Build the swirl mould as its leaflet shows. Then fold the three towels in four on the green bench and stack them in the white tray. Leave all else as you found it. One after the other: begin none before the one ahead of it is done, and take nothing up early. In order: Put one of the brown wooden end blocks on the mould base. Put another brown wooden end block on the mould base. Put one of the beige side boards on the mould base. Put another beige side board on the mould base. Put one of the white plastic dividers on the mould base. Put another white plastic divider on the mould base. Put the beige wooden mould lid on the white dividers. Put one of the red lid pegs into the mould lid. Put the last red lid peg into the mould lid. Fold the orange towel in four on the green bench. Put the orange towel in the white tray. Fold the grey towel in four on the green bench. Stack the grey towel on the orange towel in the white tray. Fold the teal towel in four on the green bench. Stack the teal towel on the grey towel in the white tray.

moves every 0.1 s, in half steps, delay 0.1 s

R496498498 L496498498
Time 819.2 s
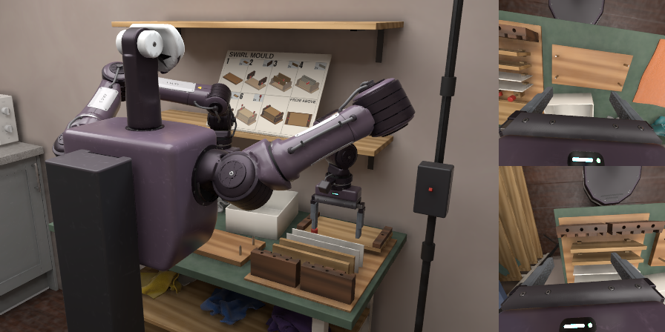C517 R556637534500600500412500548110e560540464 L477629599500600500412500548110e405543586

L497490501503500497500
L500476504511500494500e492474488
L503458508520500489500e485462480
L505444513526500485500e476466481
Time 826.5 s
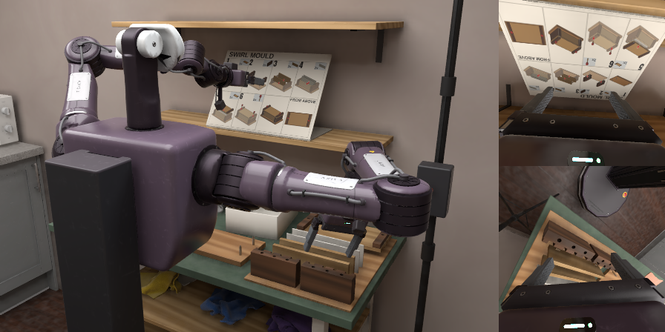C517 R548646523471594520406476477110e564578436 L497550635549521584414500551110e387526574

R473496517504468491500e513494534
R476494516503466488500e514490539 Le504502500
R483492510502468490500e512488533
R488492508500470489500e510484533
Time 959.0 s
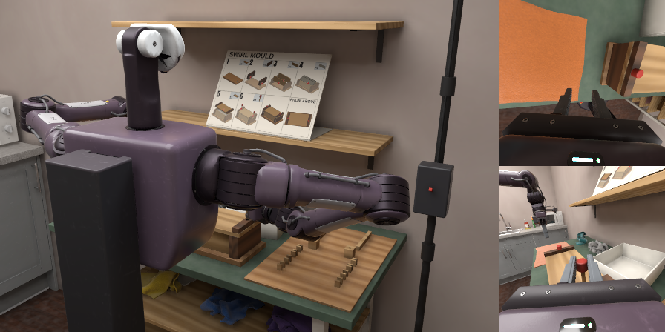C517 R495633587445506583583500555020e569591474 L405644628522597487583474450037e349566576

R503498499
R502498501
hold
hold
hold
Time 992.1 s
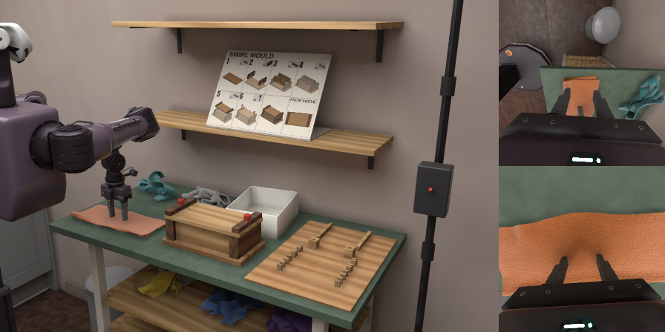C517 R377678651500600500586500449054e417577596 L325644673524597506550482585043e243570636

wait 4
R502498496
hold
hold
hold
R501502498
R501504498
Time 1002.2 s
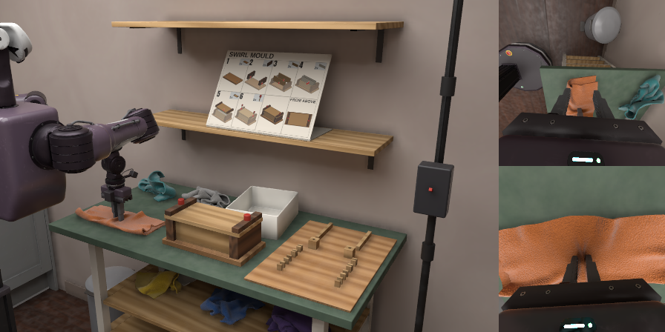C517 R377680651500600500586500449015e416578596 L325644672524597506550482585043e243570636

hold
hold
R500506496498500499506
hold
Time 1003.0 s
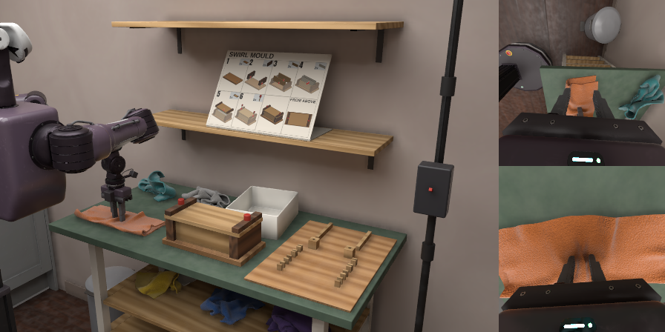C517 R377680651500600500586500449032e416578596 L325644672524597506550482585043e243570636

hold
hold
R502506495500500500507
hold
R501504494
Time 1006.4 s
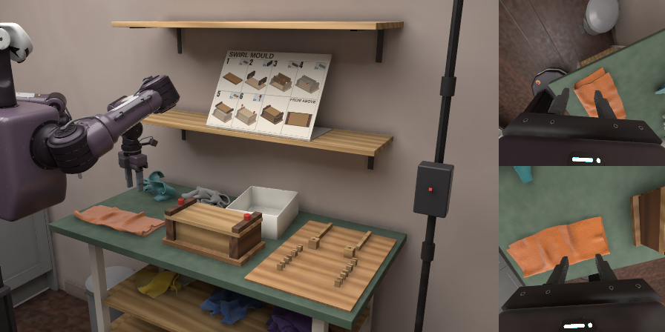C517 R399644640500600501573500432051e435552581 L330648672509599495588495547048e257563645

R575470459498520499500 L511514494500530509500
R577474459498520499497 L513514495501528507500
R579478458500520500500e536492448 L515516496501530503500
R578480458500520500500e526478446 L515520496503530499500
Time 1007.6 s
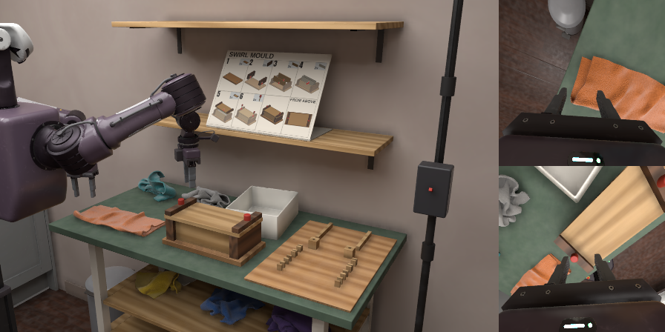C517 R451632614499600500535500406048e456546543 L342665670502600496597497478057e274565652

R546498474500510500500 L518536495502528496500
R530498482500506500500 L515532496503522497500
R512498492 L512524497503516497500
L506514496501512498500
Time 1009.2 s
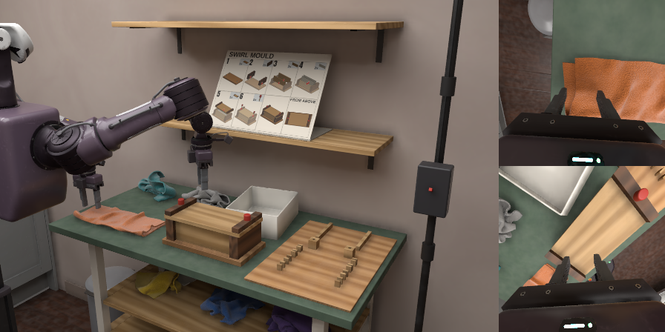C517 R460632609500600500529500404045e459548536 L346675669504600497589495455057e281568654

L499504497
L499510497
L501514498501500498500
L501516498
L499514497
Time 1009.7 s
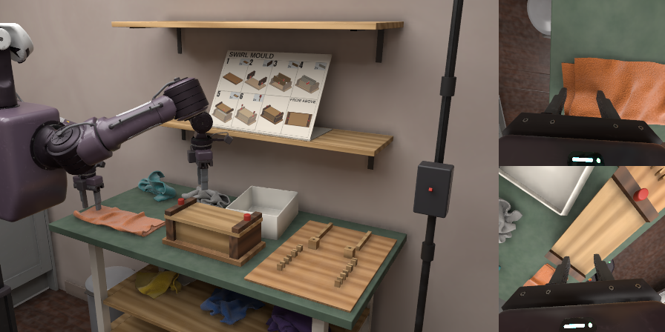C517 R460632609500600500529500404045e459548536 L347676669504600497589495455057e281569654

L499508497
L499502497
hold
hold
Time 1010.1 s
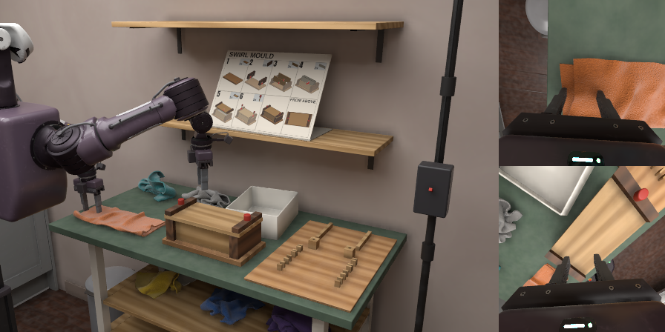C517 R460632609500600500529500404045e459548536 L347679669505600498589495455057e282571654

L498500499
L498502499
L499504497
hold
L498502499498498499496
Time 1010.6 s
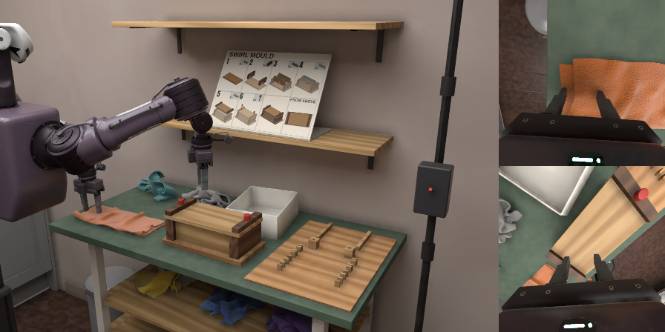C517 R460632609500600500529500404045e459548536 L347680669505600498589495455057e282571654

hold
L499502497500500500500
hold
L499504497
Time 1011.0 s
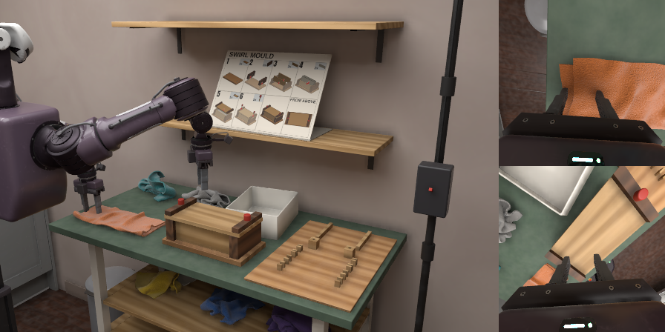C517 R460632609500600500529500404045e459548536 L347680669505600497590494456053e282571654

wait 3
L499504497500500500495
hold
L499504497498500499490
hold
L499504497499500497490
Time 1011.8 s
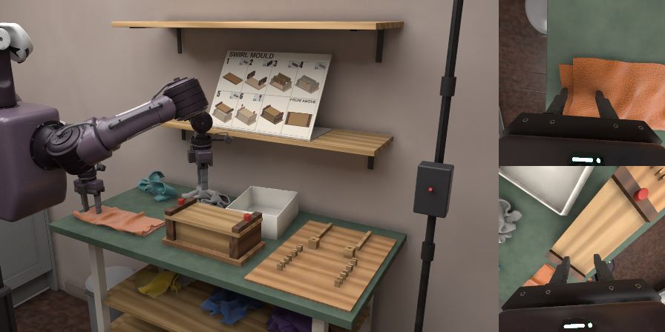C517 R460632609500600500529500404045e459548536 L347680669505600497590495456053e282571654

L497504497499500497494
L497504497499500497490
hold
L499504497498500499490
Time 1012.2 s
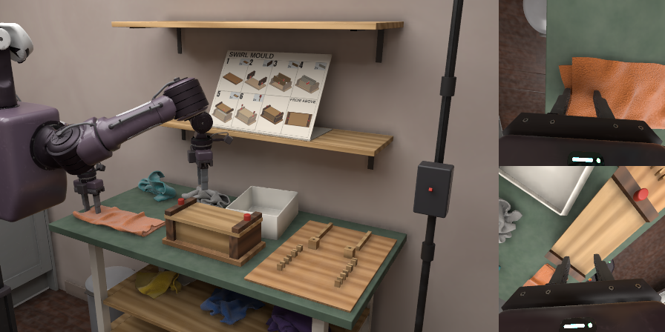C517 R460632609500600500529500404045e459548536 L347680669506600496590493456044e281572654

L499504497499500497493
L499504497499502497490
hold
L496506498499500497492
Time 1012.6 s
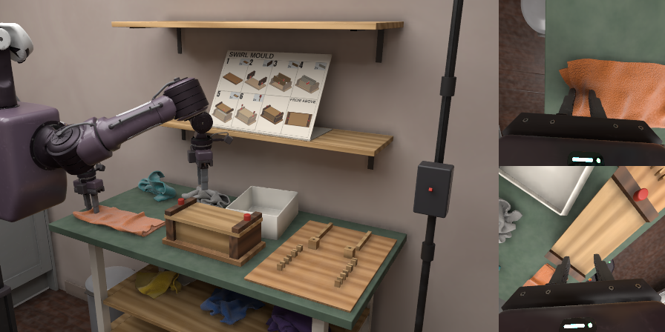C517 R460632609500600500529500404045e459548536 L347680669507600496589492456025e281572654

L496506498497500497500
L495504498497500497494
L496506498497500497500
L496506498497500497495
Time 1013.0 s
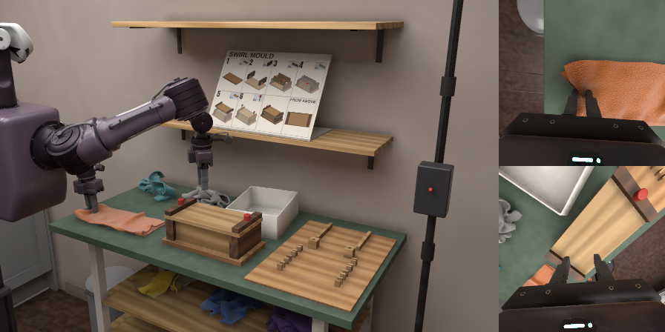C517 R461632609500600500529500404045e459548536 L348680669510599494589489456014e279572654

hold
L496506498499500497494
L495506498499500497494
L494504499
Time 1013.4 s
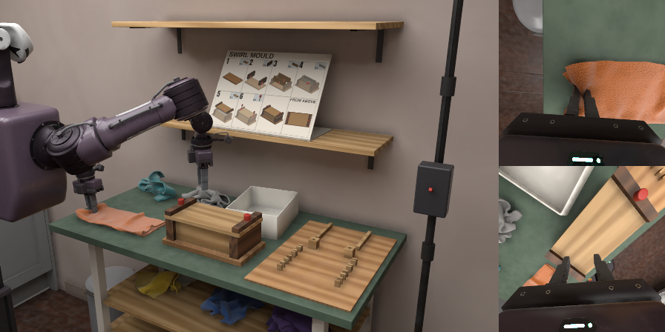C517 R460632609500600500529500404045e459548536 L348680669512599493589486456008e278573653

hold
hold
L496506498
hold
hold
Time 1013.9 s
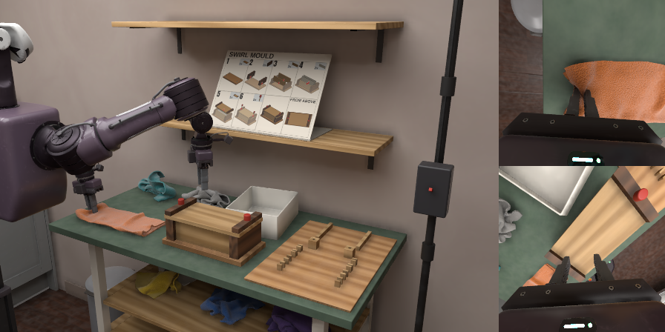C517 R460632609500600500529500404045e459548536 L348680669513599492588485456008e277573653

L499494497
L502482495
L510466491
L516456488
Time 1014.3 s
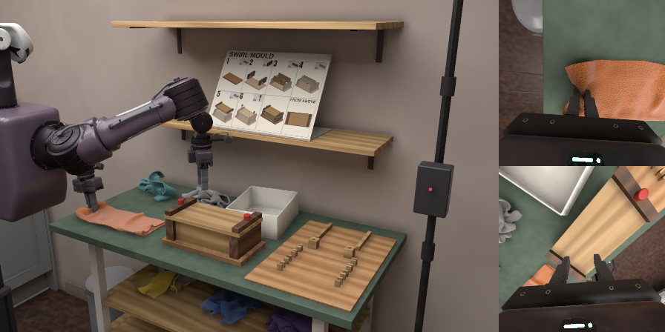C517 R460632610500600500529500404045e459548537 L348679668513599492589485456008e277572653

L520454485501500503500
L522456484
L525458483501502503500
R498500499 L527460483503502503500
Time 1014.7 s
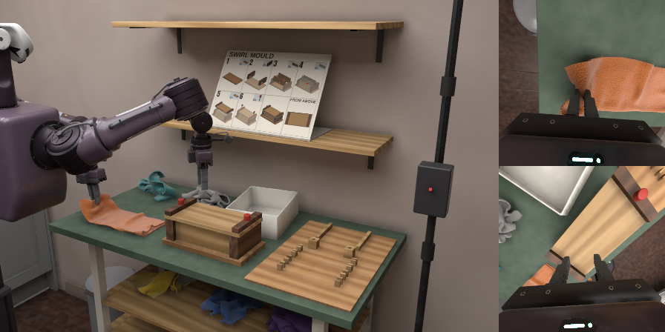C517 R460632609500600500529500404045e459548536 L353669666512599493589486456008e279568653

L530460482503502503500
L530462481502502505500
L528462482502500505500
L530462482503500503500
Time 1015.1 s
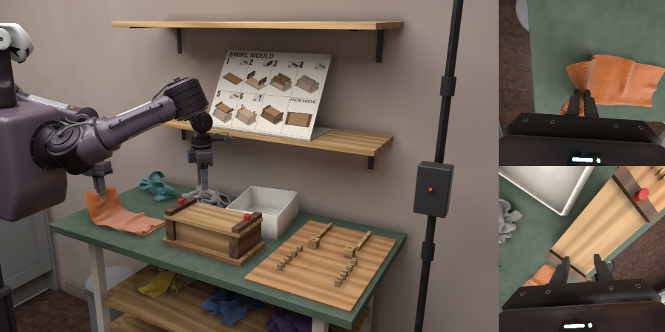C517 R460632610500600500529500404045e459548536 L360659662508600495588490454008e285564653

L530464481503502503500e545478496
L533468480502502505500e548476495
L536474478504502506500
L538480477504502506500
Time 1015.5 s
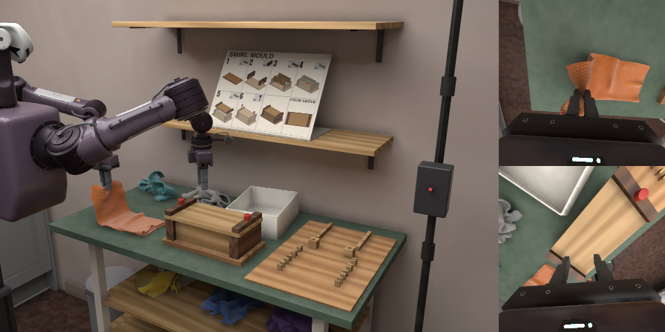C517 R460632610500600500529500404045e459548536 L368652658505600497588494453008e293559653

L542484475504500506500
L540488474504500506500e566484485
L536492477504500506500e562474479
L530496481502500505500
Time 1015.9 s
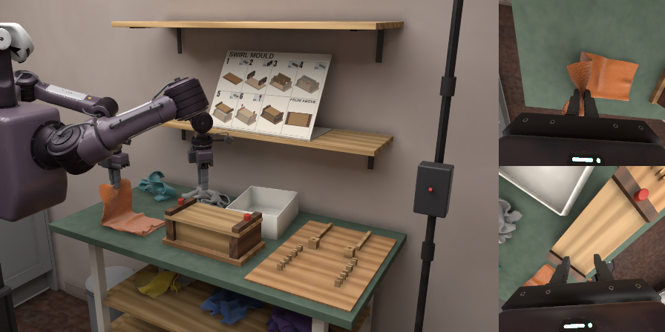C517 R461632610500600500529500404045e459548536 L376649653500600499588499453008e305555650

L522498485503500503500
L513498490
L504498495
hold
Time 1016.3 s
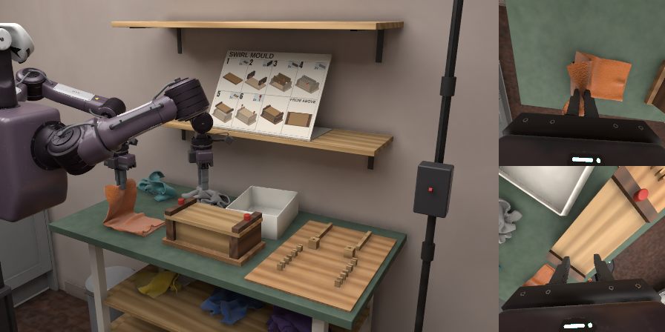C517 R461632609500600500529500404045e459548536 L383649650498600501588503453008e313553648

hold
hold
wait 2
L498500499
L507502494501500503500
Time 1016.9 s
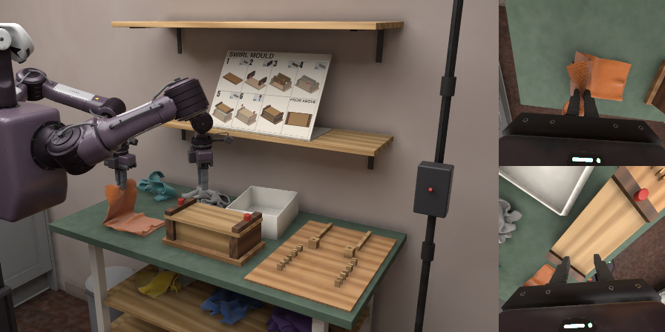C517 R461632609500600500529500404045e459548536 L383649650498600501588502453008e314553647

L516504489
L525510483503502503500
L530514481505502504500
L531516479504502506500
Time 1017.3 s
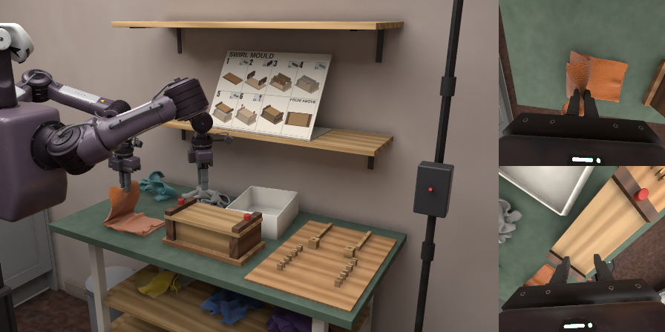C517 R461632610500600500529500404045e459548536 L386650648496600502588505452008e319554646

L530518481502502505500
L528522482503502503500
L526524481505502504500
L525526483503502503500
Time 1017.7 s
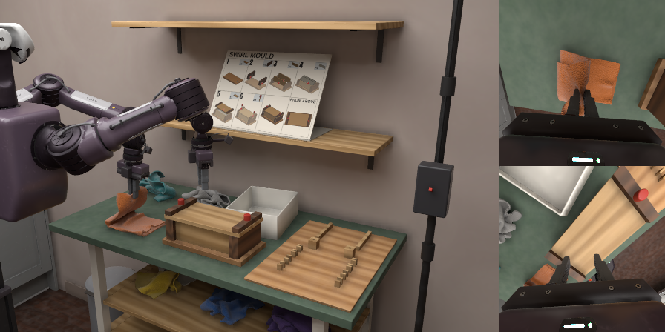C517 R461632609500600500529500404045e459548536 L395655643492600505587510451008e330558641

L525528483503502503500
L524530484503502503500
L522532485503502503500
L519532487503502503500
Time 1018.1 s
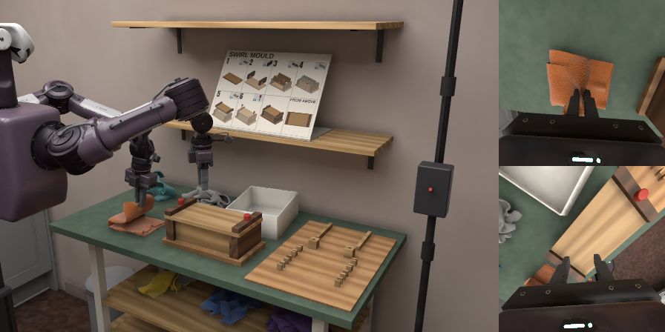C517 R461632609500600500529500404045e459548537 L401662640489599507586513450008e339563636

L516534488503500503500
L514532489503500503500
L510526491
L507520494501500503500
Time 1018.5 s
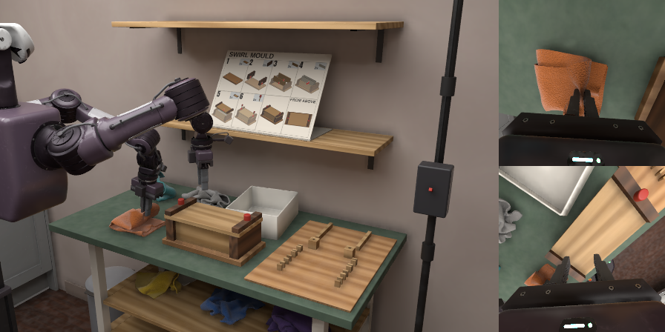C517 R461632609500600500529500404045e459548537 L406670637486599508585517450008e347569630

L504514495
L499506497502500501500
hold
hold
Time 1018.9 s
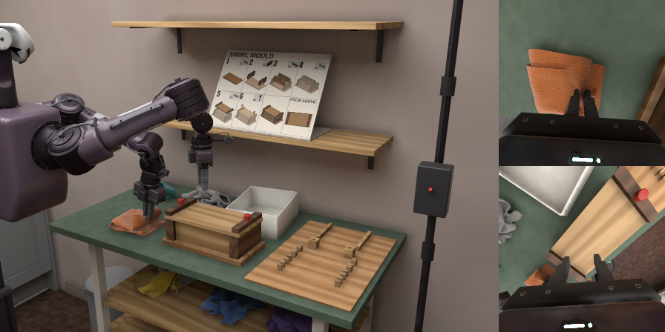C517 R461632609500600500529500404045e459548537 L407673637485598509585518450008e350572627

hold
L496498498
hold
L494498499
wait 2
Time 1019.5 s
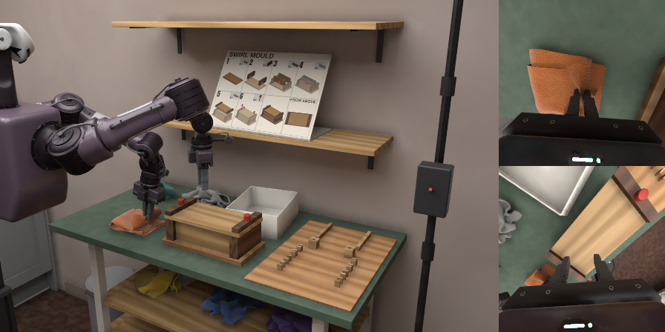C517 R461632609500600500529500404045e459548537 L407672637485598509585518450008e350572627

hold
L500502496499500497511
L502506495497500497519
L504504495497500497500
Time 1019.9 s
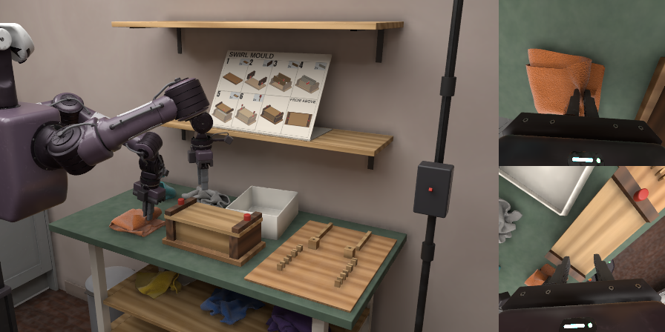C517 R461632609500600500529500404045e459548537 L407673636486599509585517450008e349572628

L505500493499500497517
L503500493500500496500
L503500493498500495505
L504500495497500497500
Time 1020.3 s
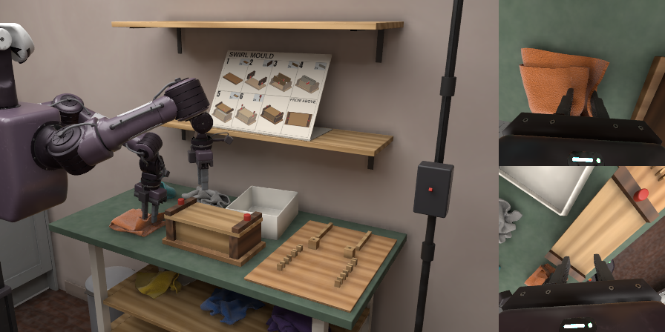C517 R461632609499600500529500404045e459548537 L409674635489599507586513450037e349572628

L504498495497500497505
L505498493498500495500
L505498493498500495500
hold
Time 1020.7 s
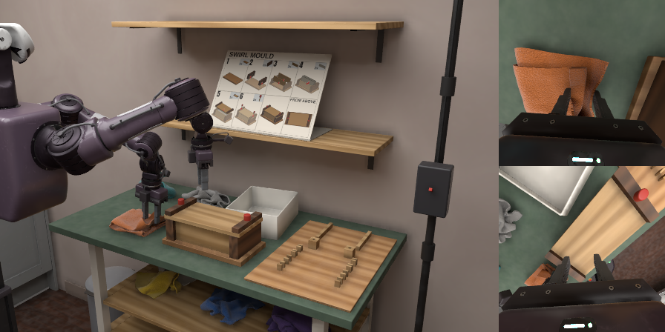C517 R461632609500600500529500404045e459548537 L411674634492600505586510450042e348573629

hold
hold
L502500496499500497500
L507502494496500494500
L510504491494500493500
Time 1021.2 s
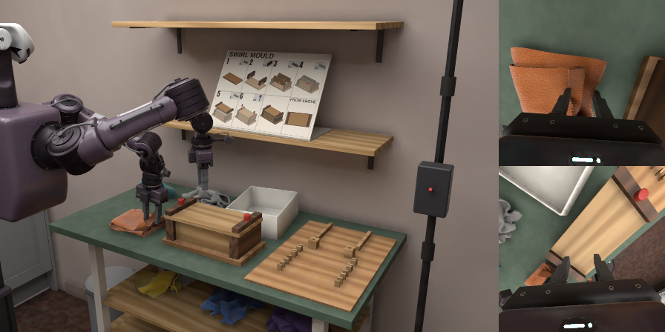C517 R461632609500600500529500404045e459548537 L412674634494600504586507450042e348573629

L513502490495500491497
L516500489496500489509
L516498488494500489500
L514500489493500490500
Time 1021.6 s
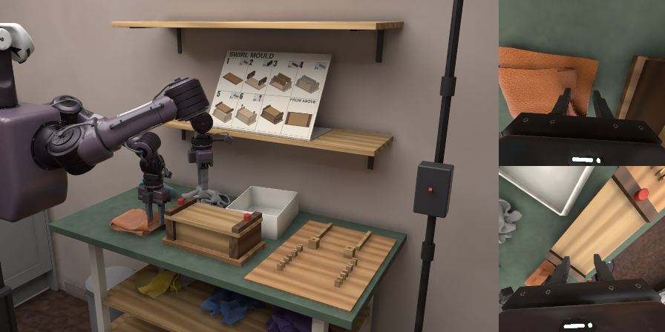C517 R461632610500600500529500404045e459548537 L415675632499600501586501449042e347574631

L510500491494500493500
L508498492496500494500
L505498493
L502500496
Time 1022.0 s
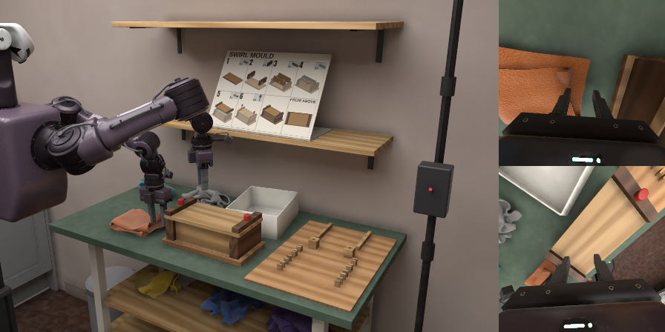C517 R461632609500600500529500404045e459548537 L419674630505600496586493450041e346575632

hold
hold
hold
L498488499499500497500
L501476498
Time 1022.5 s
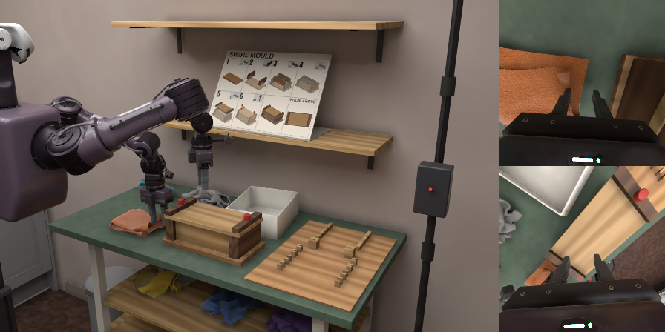C517 R461632609499600500529500404045e459548537 L419675630505600496586493450041e346575632

L499464497499500497500e497476501
Re496494509 L497456497499500497500
L491454500501500498500
L485456504
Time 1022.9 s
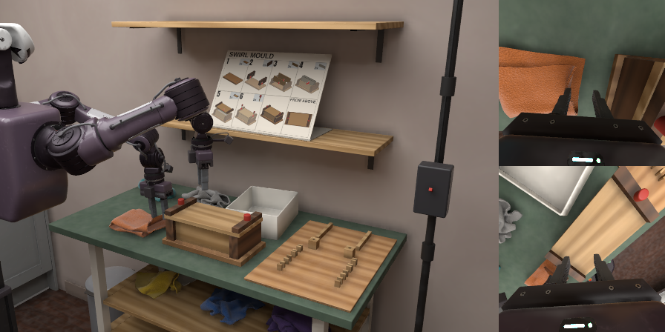C517 R461632609499600500529500404045e458547537 L420668630507600496586491450041e344570633

L479458508
L476460509499498502500
L475466513
L475474511
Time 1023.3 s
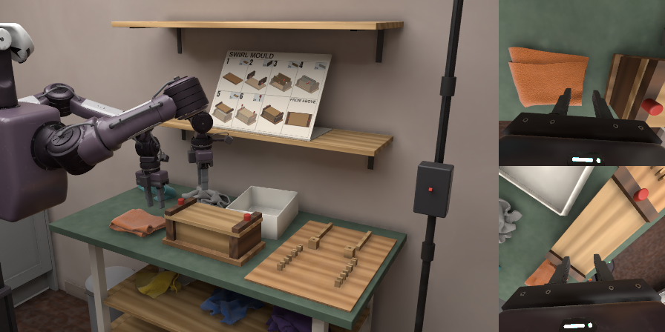C517 R461632609500600500529500404045e458547537 L416658631507600496586492450041e340564636

L480482506502500501500
L485488504
L490492502
hold
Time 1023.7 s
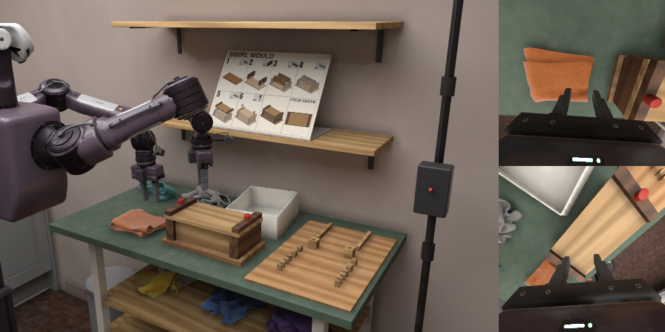C517 R460632610500600500529500404045e458547537 L412654633507600497586492450041e336561638

hold
L481490509503502499500
R494498499 L463480519507504499500
R480498506500496500500 L448470530510504498500
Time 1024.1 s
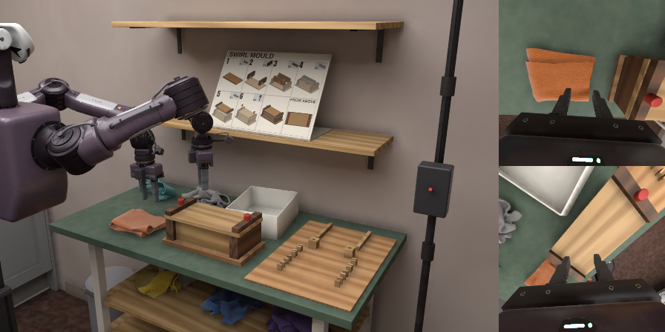C517 R461633609499600500529500404045e458547537 L411653634507600498586493450041e334560639

R466498513500490500500 L436464535512506497500
R449500521499486497500 L430464541515506496500
R440502528499482497500 L430468541514506497500
R437504529500480500500 L430472541514508497500
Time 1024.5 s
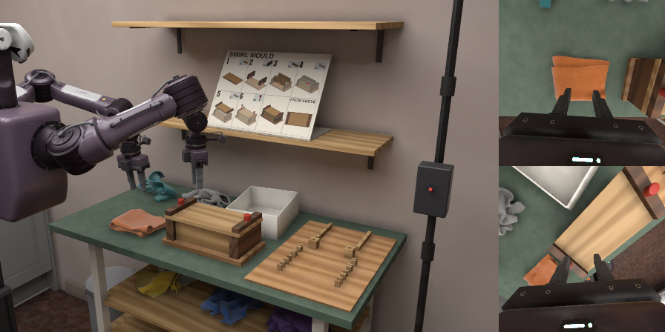C517 R454633613500600500535500406045e457546540 L398646642510599507584496446041e320554645

R438506527502480501500 L430478541515508496500e432476512
R436508527500480500500 L429484543514510493500e421482511
R435508528500480500500 L429488543516512489500e407494512
R436510531498480499500 L428492545515512485500e398502508
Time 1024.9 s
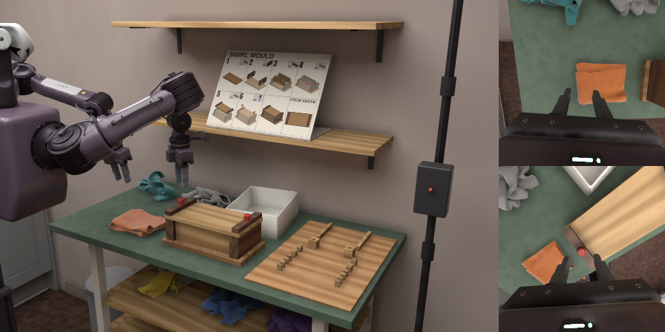C517 R440634619500600500550500413045e454545549 L383641652514598517580499440041e303548648

R437512529499482497500 L430494546515512485500
R438516527497486497500e469496556 L430492546515512485500
R440520526497486497500e463498560 L431492544514512484500
R442522527499486497500 L432492545514512484500
